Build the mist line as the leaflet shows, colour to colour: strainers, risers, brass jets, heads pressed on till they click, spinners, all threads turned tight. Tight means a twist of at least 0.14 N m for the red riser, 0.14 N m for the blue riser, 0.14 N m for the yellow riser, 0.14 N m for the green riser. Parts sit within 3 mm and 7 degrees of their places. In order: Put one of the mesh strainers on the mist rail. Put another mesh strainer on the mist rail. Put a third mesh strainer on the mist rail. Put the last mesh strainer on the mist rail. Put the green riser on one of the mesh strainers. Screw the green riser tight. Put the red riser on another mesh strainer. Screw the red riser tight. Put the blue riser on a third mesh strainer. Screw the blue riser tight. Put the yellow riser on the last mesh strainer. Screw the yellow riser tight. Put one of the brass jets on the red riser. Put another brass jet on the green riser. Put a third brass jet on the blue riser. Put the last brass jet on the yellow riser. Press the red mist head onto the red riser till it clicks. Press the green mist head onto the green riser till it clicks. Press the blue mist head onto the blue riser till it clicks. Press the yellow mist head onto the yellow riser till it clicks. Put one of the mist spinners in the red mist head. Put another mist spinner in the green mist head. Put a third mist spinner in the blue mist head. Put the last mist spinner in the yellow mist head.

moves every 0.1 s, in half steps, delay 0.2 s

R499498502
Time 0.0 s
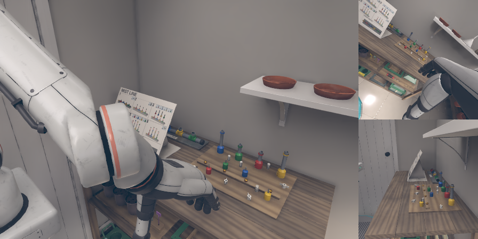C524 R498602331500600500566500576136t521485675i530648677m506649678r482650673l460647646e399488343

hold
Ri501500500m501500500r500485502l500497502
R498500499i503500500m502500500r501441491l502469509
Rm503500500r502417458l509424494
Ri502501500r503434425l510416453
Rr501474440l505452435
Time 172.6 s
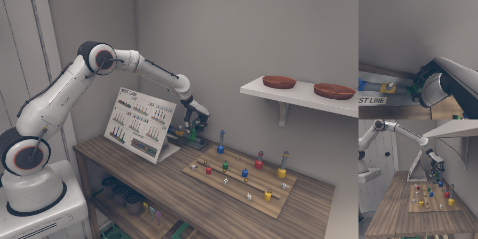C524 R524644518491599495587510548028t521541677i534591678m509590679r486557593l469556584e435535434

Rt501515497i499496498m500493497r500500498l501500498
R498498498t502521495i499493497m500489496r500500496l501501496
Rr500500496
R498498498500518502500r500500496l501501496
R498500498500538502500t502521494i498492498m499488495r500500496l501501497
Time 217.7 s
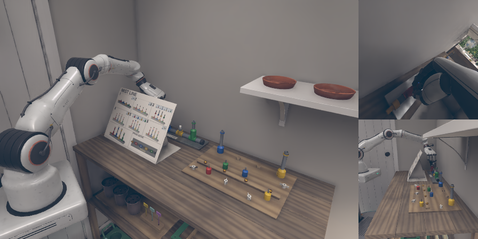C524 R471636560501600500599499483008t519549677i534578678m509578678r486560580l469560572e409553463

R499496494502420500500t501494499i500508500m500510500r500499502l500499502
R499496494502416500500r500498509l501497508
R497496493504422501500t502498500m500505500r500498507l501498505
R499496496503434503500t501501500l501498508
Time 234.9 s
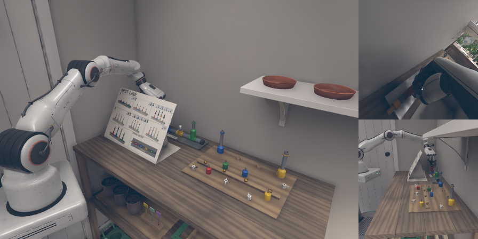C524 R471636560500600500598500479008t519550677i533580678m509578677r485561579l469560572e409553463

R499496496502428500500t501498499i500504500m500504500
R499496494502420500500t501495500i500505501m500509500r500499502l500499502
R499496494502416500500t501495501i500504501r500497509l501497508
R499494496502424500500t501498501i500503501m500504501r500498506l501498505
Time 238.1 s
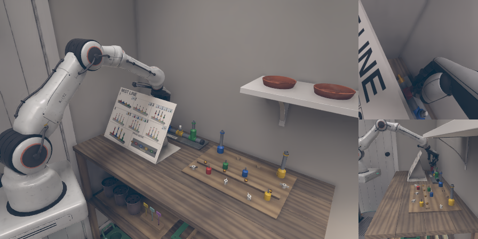C524 R471636559499600500512500599005t521552677i534578678m509579678r486557591l470557581e422534443

R500498498500522498500t502511497r499500496l500501497
R500500498500536500500t502512497r500501496l500500497
R498500498500538500500t502514496i498492497r500501496l500501497
R498500498500536498500t503516495m500494497r500501496l500501497
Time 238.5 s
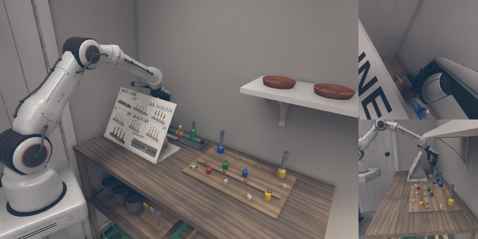C524 R471636559500600500524500597005t520552677i534578679m509578678r486557586l470558577e420533443

R498500498500536498500r500501497l500501497
R498500498498536500500t504516495r500502498
R498500498498536500500i497492497r499502498
R498502498498538498500
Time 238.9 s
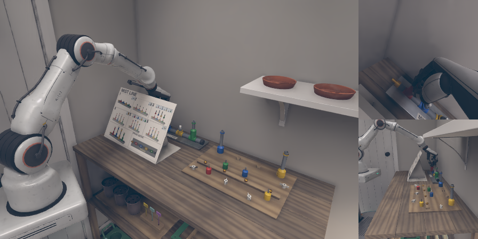C524 R470636559499600501550500586004t520552677i535577678m509578678r486558581l469559573e416530442

R498502498498546498500r499502499
R500502498498554498500
R500500498498568498500
R500500500498580500500
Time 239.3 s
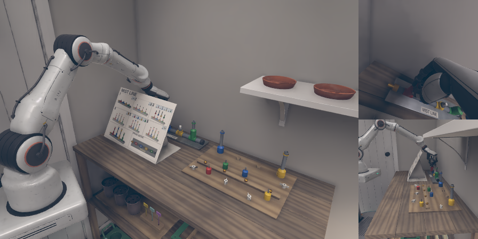C524 R470636559499600501578500562004t520552677i534577678m509578677r485561580l469559573e411531445

R500500500498582498500
R500500498498578498500
R502500498498574500500
R504500499496568499500
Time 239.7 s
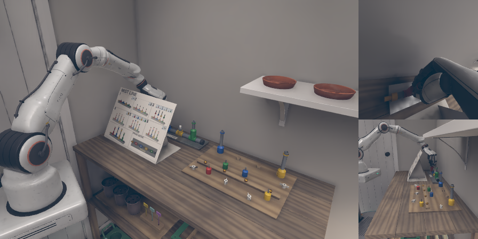C524 R470636559500600502600500507004t520552677i534577678m509578677r485561580l469559573e408541456

R502500498496546499500
Rt506517495
hold
R503500497500500500500
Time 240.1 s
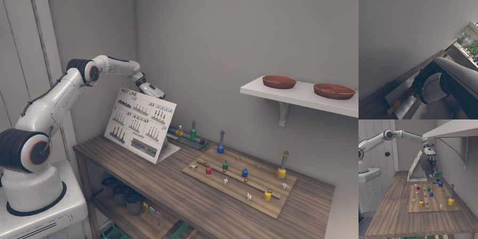C524 R470636560501600500596499473004t519552677i533577678m509578677r485561580l469559573e409554464

hold
Rt505516495m500495498
Rt503508498i499496499m500498499
R500500498500496500500t500499500i500501500m500501500
R502500498500480500500
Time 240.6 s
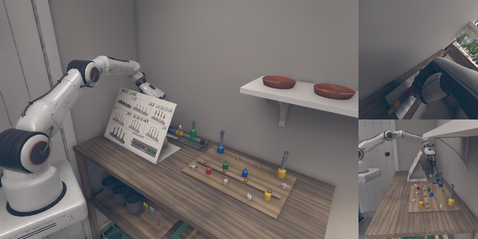C524 R470636560501600500596499473004t520552677i534577678m509578677r485561580l469559573e409555465

R501500496500456500500t500499500i500502500m500502500
R501498496500438500500t500499500i500503500m500503501
R499498496500428500500t500498500i500504500m500504500
R499496494502420500500t501494499i500509500m500508500r500500504l500500503
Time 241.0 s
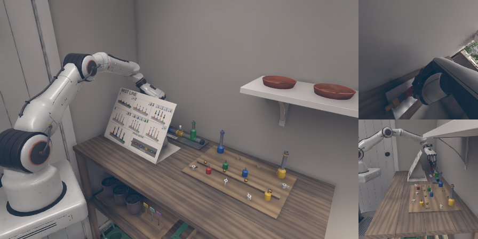C524 R471637560501600500600499502010t520548677i534579678m509580678r485561580l469559573e408544458

R499496494502416500500t501494499r500500506l500499505
R499494494502422500500t501498500r500498505l502496506
R499496496503434503500r501495506l501497506
R499496496503446503500r500497507l500500504
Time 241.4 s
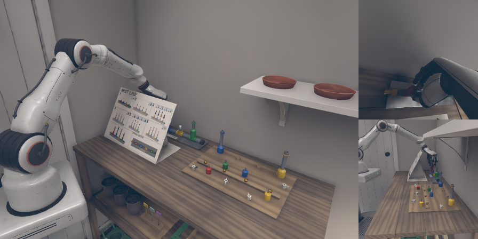C524 R471637559501600499581500558024t521543677i534588678m509587678r486560585l469557578e411533447

R501496494502454500500t500501500r500499506l500501504
R501494496502460500500r500500503
R503496497502464502500r500500502
R503498497502466502500l501499501
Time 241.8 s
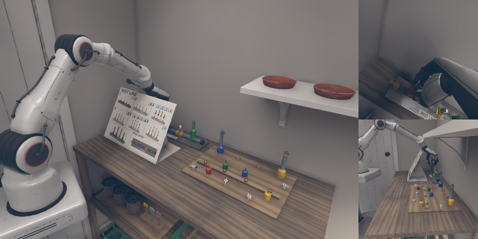C524 R470637559501600499555500583023t521544677i534588678m509588678r486557593l469556583e414530443

R501498496502468502500
R501496496502466502500
R501496496502464500500
R500496498502462500500
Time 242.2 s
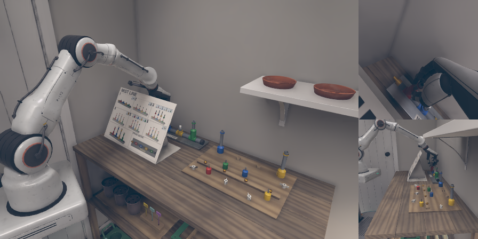C524 R471637559500600499532501595023t521544677i534588678m509588678r486557594l470556584e418532442

R500498498502460502500
R500496500502468502500
R500496498502484502500
hold
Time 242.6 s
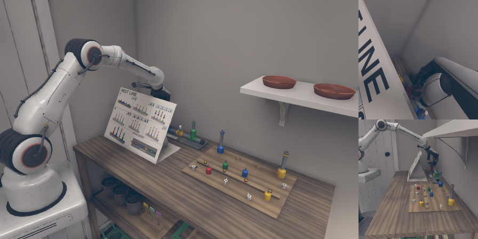C524 R471637559501600499508501600023t521544677i534588678m509588678r486557594l470556584e421534443

hold
hold
R498498498502502500500t500506500i500494500m500496500
R498498498500504500500
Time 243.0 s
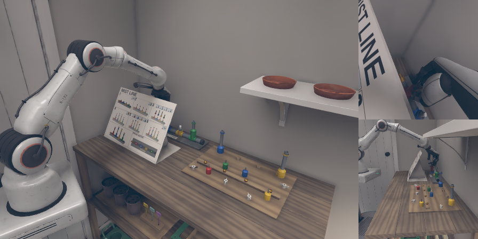C524 R471637559500600500504500600023t521544677i534588678m509588678r486557594l470556584e423535443

R500498498500506500500t500506500i500494500m500496501
Rt500505500i500494500m500496501
R499498496500504500500t500505500i500494500m500495500
R498498498500504500500t500500499i500499499m500494499
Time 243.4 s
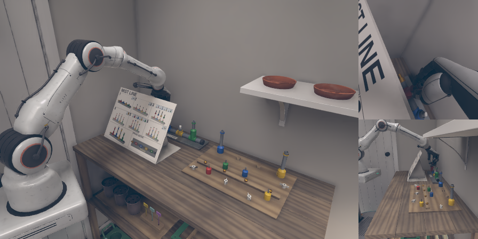C524 R471637559500600500507500600011t521550677i534582679m509583678r486557594l470556584e422535443

R498498498500504500500m500494499
R501498496500504500500t501507498i499495499m500499499
R499498496500506500500t502513497i499492499m500498498r500501497l500500497
R499498496500506500500t502516496i498491498m500496497r500500496l501500496
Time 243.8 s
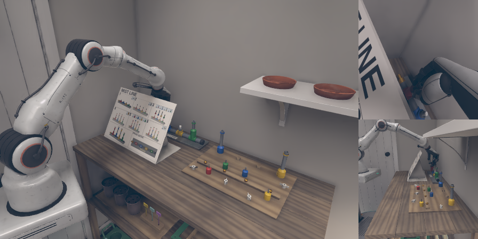C524 R471637559500600500510500599007t521551677i534580678m509578678r486557594l470556584e422534443

R498498498500504500500t501513497r500500496l501501496
R500498498500506500500t502512497r500500496l501501496
R500498498500520500500t502513496r500500496
R500498498500534498500r500501496l500501497
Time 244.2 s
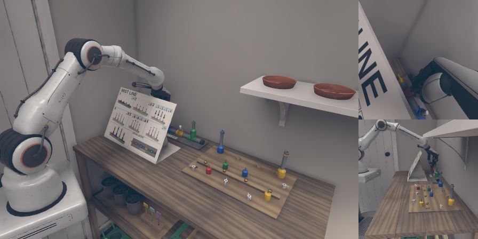C524 R471637559499600500515500599005t520553677i534579679m509579678r486557589l470556579e421533443

R498500498500538498500t503514496i498491497m499494498r500501496l500501497
R498498500500538498500t503516495m499494497r500501496l500501497
R500498500498536498500t504517495i498490496m499493497r500501496l500501497
R500498500498534498500m500494497
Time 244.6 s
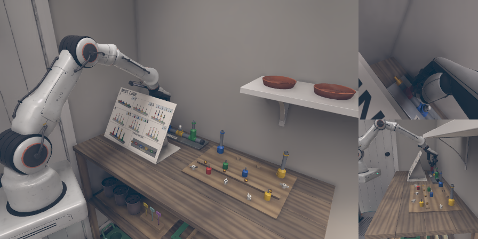C524 R471637559499600500541500591004t520553677i534578679m508578678r486558583l470558575e417531442

R500498498500536498500r499502498l500501498
R498498498500540500500
R500500500498546500500
R500500500498554498500r500502499
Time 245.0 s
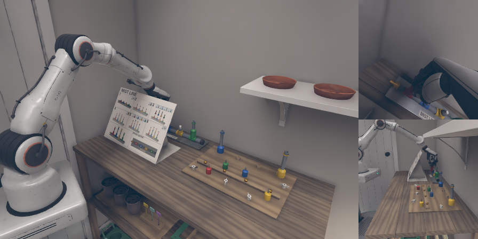C524 R470637559499600501565500576004t520553677i535578679m509578677r486560580l469559572e413530443

R500498500498566498500
R500498500498580498500
R502498500498582498500
R502498500498580498500
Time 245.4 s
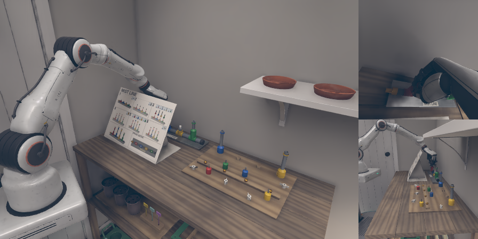C524 R470637559499600501593501536004t520553677i535578678m509578677r486561580l469559572e409535450

R502498500498574498500
R504498501496564499500
R504498501498546500500
R502498498498520500500t506518494m500495498
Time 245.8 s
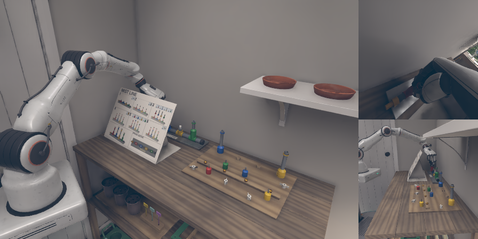C524 R470637559500600501599500487004t519552677i534577678m509578677r486561580l469559572e408546459

hold
hold
R502498498500496500500t505513496i498495498m500496498
R502498498500492500500t501504499i499498499m500499499
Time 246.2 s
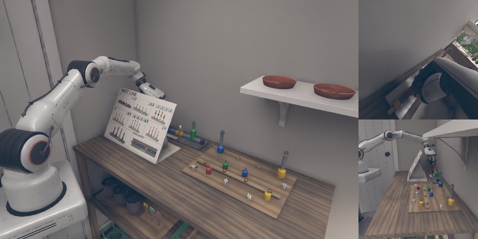C524 R470637559500600500596500472004t519552677i534577678m509578677r486561580l469559572e409556465

R504498499500470500500t500499500i500501500m500501500
R503498497500448500500t500499500i500501500m500502500
R501496496502432500500t500499500i500502500m500503501
R499498496502424500500t500499499i500503500m500503500
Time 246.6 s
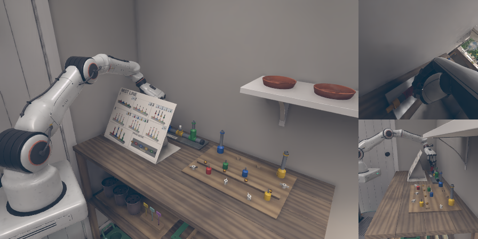C524 R471637560500600499599500488007t519550677i534578678m509578677r486561580l469559572e409552463

R499496494502418500500t500496499i500508500m500507500r500499502l500499502
R499496494502418500500t501494499i500509500m500508500r500497505l501498505
R499494494504426501500t502496500m500505501r500495506l500498504
R499496496504438501500t502499500r500498508l501498507
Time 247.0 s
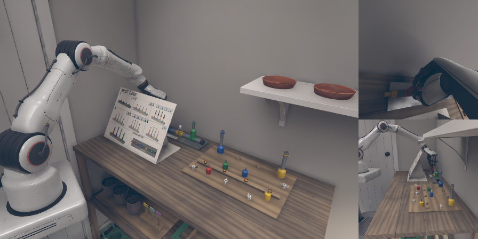C524 R471637559500600499586500551019t519545676i534586678m509586677r486560582l469558574e410534448

R501496496504450501500l501499505
R503496497502456500500r500501505l500500504
R503494495502462500500t500501500r500500503l500500502
R501496496502466502500r500500503l501500503
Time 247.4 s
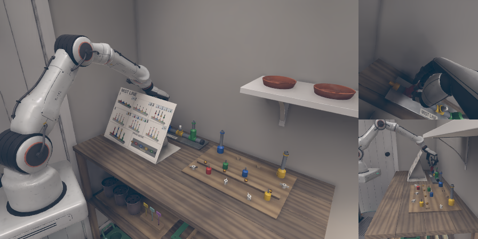C524 R470637559500600499562500579023t521544676i534588678m509588678r486557590l469556581e413531444

R501498496502466502500l501500502
R501498496502466502500r500500501l501500502
R503496497502466502500
R502496498502464500500
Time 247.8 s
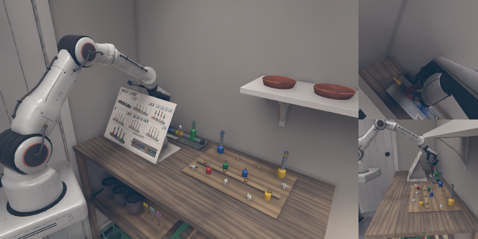C524 R471637559500600499539500592022t521545676i534588678m509588678r486558593l470556584e417531443

R500496498502460500500
R498496498502460502500
R500496498502474502500
hold
